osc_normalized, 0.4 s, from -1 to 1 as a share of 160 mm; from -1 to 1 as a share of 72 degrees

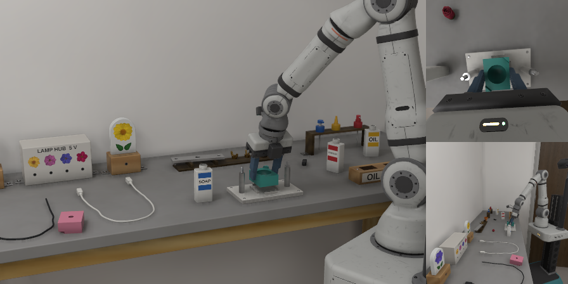R 464 26 59, 28 -14 -95, -43 -90 1, 53. Base. Camera -552 1331 613, 65 -71 -27, -74 -68 -1

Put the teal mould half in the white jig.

[-0.005, -0.026, -0.070, 0.000, 0.000, 0.000, 0.20, 0.000, 0.000, 0.000]
